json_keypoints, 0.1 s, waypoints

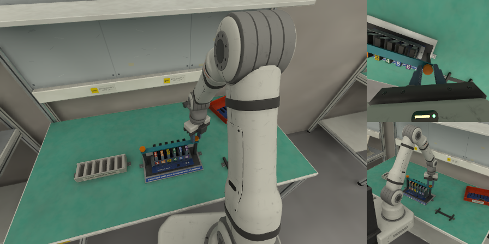R 488 62 146, 0 0 -100, 57 -82 0, 29. Base. Camera 3 146 775, 68 -4 -73, -5 -100 0
{"arm": {"points": [489.0, 62.6, 265.6, 474.4, 82.2, 145.6, 502.4, 42.3, 145.6]}, "base": [0.0, 0.0, 0.000]}

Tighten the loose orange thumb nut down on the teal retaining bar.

{"arm": {"points": [489.2, 62.6, 265.3, 464.6, 63.5, 145.4, 513.2, 60.6, 145.2]}, "base": [0.3, 0.0, 0.000]}
